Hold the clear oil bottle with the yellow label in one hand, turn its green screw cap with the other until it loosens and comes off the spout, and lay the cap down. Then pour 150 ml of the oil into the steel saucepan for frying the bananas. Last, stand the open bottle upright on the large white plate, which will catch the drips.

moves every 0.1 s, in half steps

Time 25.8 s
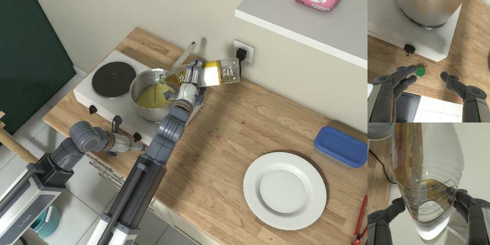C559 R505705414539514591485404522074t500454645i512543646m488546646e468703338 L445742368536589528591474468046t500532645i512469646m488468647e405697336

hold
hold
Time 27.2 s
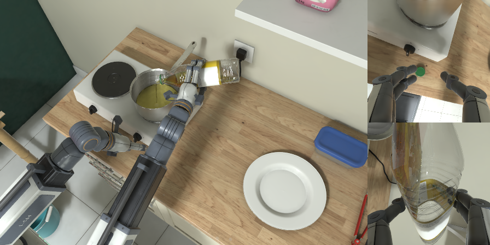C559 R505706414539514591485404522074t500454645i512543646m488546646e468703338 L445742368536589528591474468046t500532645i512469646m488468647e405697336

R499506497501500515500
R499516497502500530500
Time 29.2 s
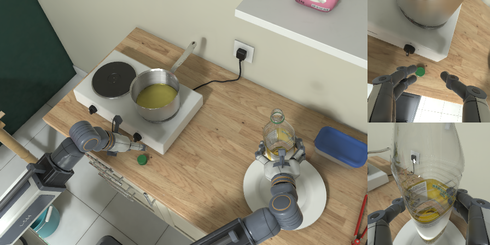C559 R560716351516538591598482491074t500454645i512543646m488546646e526699289 L445742368536589528591474468046t500532645i512469646m488468647e405697336

R551522401517512531500
R541544417514510526500
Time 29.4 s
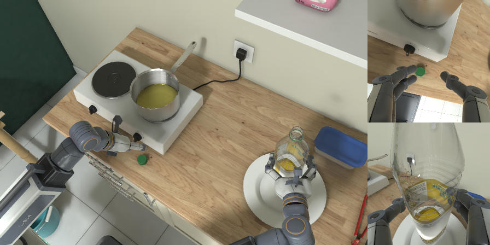C559 R566720341515534593599493486074t500454645i512543646m488546646e531703279 L445742368536589528591474468046t500532645i512469646m488468647e405697336

R526562443509506518500
R513568469506504508500
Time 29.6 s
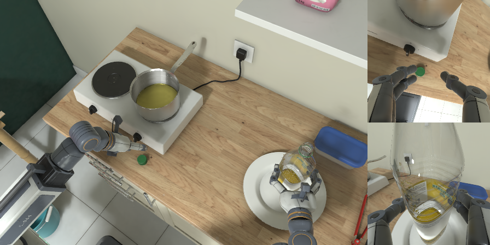C559 R568727335515532594599499484074t500454645i512543646m488546646e534710273 L445742368536589529591474468046t500532645i512469646m488468647e405697336

R503562486503502503500
R500550494
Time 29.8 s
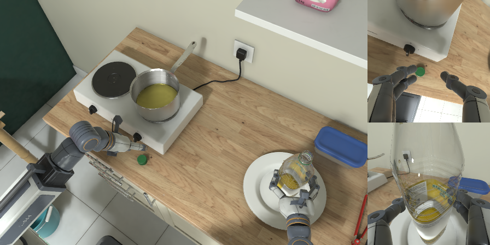C559 R569734334516531594599501483074t500454645i512543646m488546646e534717271 L445742368536589528591474468046t500532645i512469646m488468647e405697336

R499528497
hold
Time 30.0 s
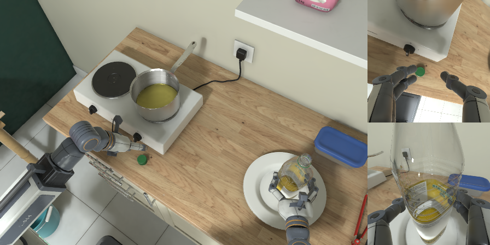C559 R569737334516531594599501483074t500454645i512543646m488546646e535720271 L445742368536589529591474468046t500532645i512469646m488468647e405697336

hold
hold
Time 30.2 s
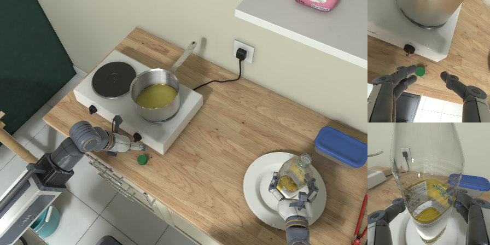C559 R569737334516531594599500483074t500454645i512543646m488546646e535720271 L445742368536589529591474468046t500532645i512469646m488468647e405697336

hold
hold
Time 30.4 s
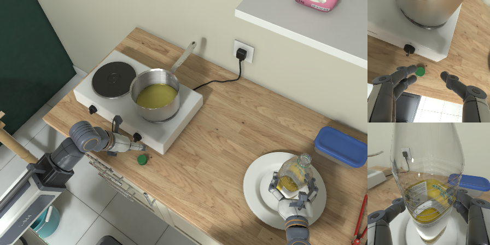C559 R569737334516531594599500483074t500454645i512543646m488546646e534720271 L445742368536589529591474468046t500532645i512469646m488468647e405697336

hold
hold
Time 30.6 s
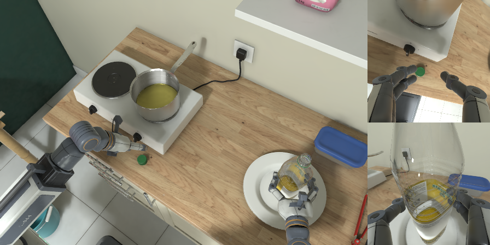C559 R569737334516531594599500483074t500454645i512543646m488546646e535720271 L445742368536589529591474468046t500532645i512469646m488468647e405697336

hold
hold
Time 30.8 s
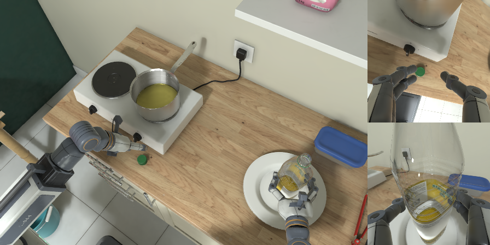C559 R569737334516531594599500483074t500454645i512543646m488546646e534720271 L445742368536589529591474468046t500532645i512469646m488468647e405697336

hold
hold
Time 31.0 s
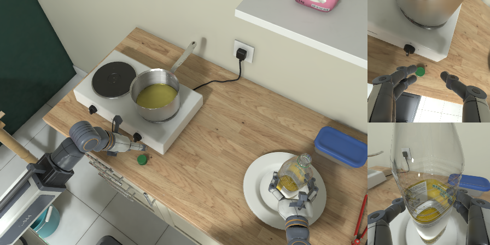C559 R569737334516531594599500483074t500454645i512543646m488546646e534720271 L445742368536589529591474468046t500532645i512469646m488468647e405697336

hold
hold
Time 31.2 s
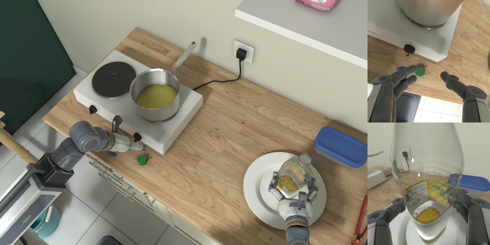C559 R569737334516531594599500483074t500454645i512543646m488546646e534720271 L445742368536589529591474468046t500532645i512469646m488468647e405697336

hold
hold
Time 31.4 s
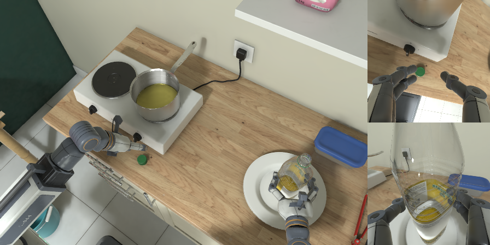C559 R569737334516531594599500483074t500454645i512543646m488546646e534720271 L445742368536589529591474468046t500532645i512469646m488468647e405697336

hold
R497500501
